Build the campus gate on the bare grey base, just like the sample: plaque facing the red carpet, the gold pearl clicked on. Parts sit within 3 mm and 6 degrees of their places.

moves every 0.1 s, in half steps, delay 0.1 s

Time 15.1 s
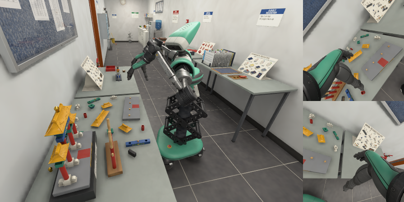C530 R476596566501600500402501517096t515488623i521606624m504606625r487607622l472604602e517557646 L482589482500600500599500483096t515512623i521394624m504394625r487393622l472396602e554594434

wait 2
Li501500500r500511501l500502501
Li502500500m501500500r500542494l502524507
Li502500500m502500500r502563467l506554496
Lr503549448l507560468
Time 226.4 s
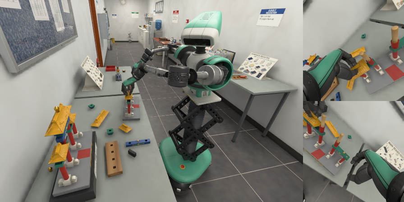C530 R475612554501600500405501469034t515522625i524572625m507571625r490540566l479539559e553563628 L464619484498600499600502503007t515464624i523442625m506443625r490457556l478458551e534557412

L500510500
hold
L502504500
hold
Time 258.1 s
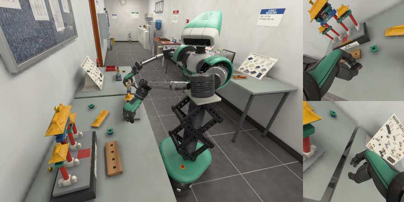C530 R449647582501600501401501487025t515527624i524567625m507566625r490540566l479539559e544575625 L473630431501600500579499562011t515466624i524439625m506440625r490458556l478458551e555558389

L483442597500520500500e462470536
L483442595500520498500e459468543
L485442595500522498500e463470542
L485442597502522500500e464474546
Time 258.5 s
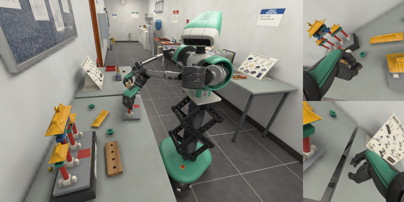C530 R449647582501600501401501487025t515527624i524567625m507566625r490540566l479539559e544575625 L470618450502600499587499550011t515466624i524439625m506440625r490458556l478458551e547552397

L485444597502522500500e464478548
L483442597500522500500e466474552
L483444595500522500500
L485442597500522500500
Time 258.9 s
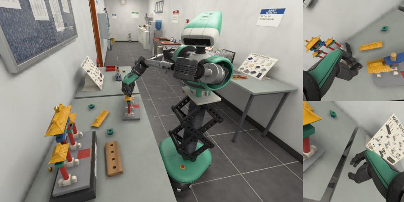C530 R449647582501600501401501487025t515527624i524567625m507566625r490540566l479539559e544575625 L468608467502600499593498537011t515466624i524439625m506440625r490458556l478458551e539547407

L485442597500522500500
L485442597500522500500
L483444595500520500500e476480570
L485450595502520500500e480480570
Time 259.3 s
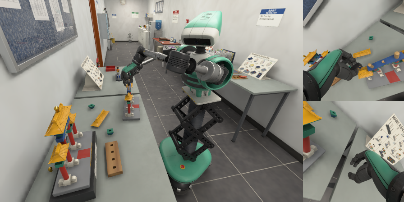C530 R449647582501600501401501487025t515527624i524567625m507566625r490540566l479539559e544574625 L464595490502600498598498521011t515466624i524439625m506440625r490458556l478458551e533543420

L486468587502518500500e482490564
L489490575502516500500e483500556
L491524555500514500500
L494548538500510502500
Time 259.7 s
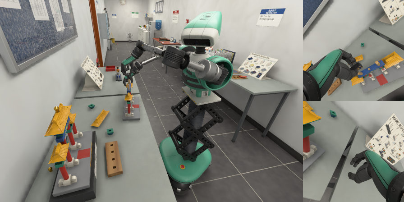C530 R449647582501600501401501487025t515527624i524567625m507566625r490540566l479539559e544575625 L462590507503600498600497509011t515466624i524439625m506440625r490458556l478458551e529541433

L496564518500506502500
L499564508
L500554500
L500538500
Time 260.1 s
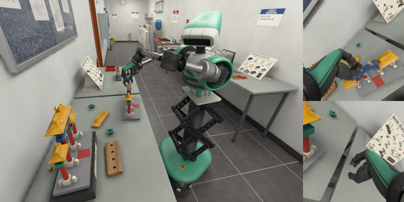C530 R449647582501600501401501487025t515527624i524567625m507566625r490540566l479539559e544575625 L461603510502600498600498505011t515466624i524439625m506440625r490458556l478458551e527546437

L500520500
hold
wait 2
L502502498
L504506500500502502500
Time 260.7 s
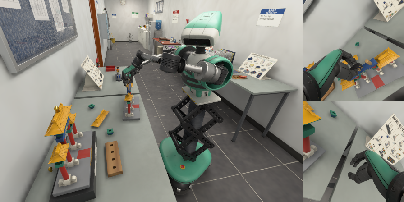C530 R449647582501600501401501487025t515527624i524567625m507566625r490540566l479539559e544575625 L461607511502600498600498505011t515466624i524439625m506440625r490458556l478458551e526549437

L506508501500504504500
L504510500500502504500e502494496
L502510500
L502512502
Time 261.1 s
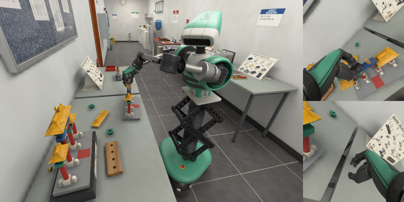C530 R449647582501600501401501487025t515527624i524567625m507566625r490540566l479539559e544575625 L462608511500600498600500503011t515466624i524439625m506440625r490458556l478458551e526549436

L500512500
L500512500
L500510500
hold
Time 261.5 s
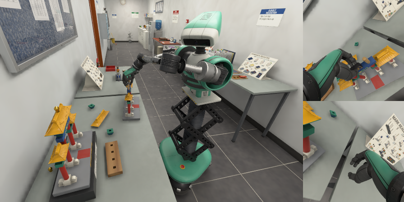C530 R449647582501600501401501487025t515527624i524567625m507566625r490540566l479539559e544575625 L462611511500600498600500503011t515466624i524439625m506440625r490458556l478458551e526549436

L502504500
hold
hold
Lt501487496i499506499m500508497r500499500
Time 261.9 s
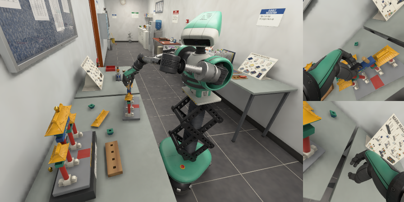C530 R449647582501600501401501487025t515527624i524567625m507566625r490540566l479539559e544575625 L462612511500600498600500503011t515466624i524439625m507440625r490457556l478458551e526550436

Lt500494499i500502500m500503499
Lt500501500i500499500m500499500r500501500
Lt500501500r500501500
Lt500501500i500498500m500498500
Lt500502500i500498500m500498500
Li500498500m500497500
Lt500502500
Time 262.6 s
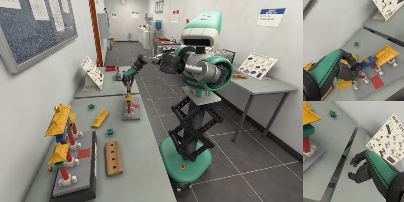C530 R449647582501600501401501487025t515527624i524567625m507566625r490540566l479539559e544575625 L462612511500600498600500503016t515468625i524437625m506438626r490458556l478458551e526550436

Lm500498500r500502503l500501501
Lt500501500r500501506l500502505
L500496500t500501500m500499500r500501505l500501504
L500478498t500507500i500494500m500494500l501501506
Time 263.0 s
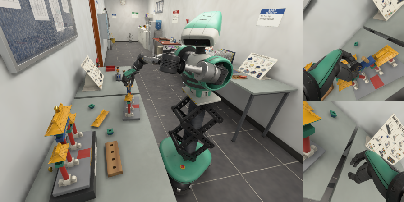C530 R449647582501600501401501487025t515527624i524567625m507566625r490540566l479539559e544575625 L462612511500600498600500503020t515470625i524436625m506435626r490460561l478460554e526550436

L501456494t500512500i500488500m500488500r500500502
L509446477t500516500i500484500m500484500r500500502l501501503
L518452454500498500500t500513500i500487500m500488500r500500502
L525466426500494500500r500500502l500500501e526478435
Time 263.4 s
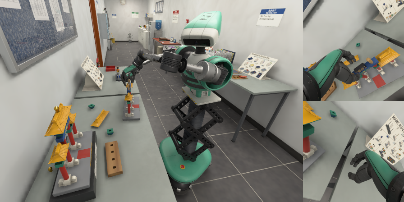C530 R449647582501600500401501487025t515527624i524567625m507566625r490540566l479539559e544575625 L463604508500600498600500503048t515484625i524421625m507421626r490460564l479461559e527547434

L531482405500490500500r500500502e536480420
L531496393500490498500m500499500e540490414
L527508388500490498500e544500415
L511522393500490498500
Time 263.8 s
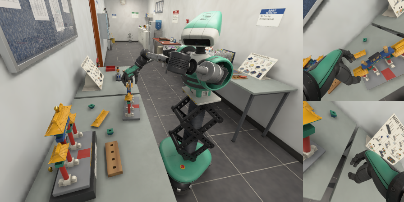C530 R449647582501600500401501487025t515527624i524567625m507566625r490540566l479539559e544575625 L468601489500600498600501510058t515490625i524417625m507417626r490460566l479461559e533544418

L496538397500490498500
L475550406500492500500
L460560415500492500500
L451568422500490500500e504530484
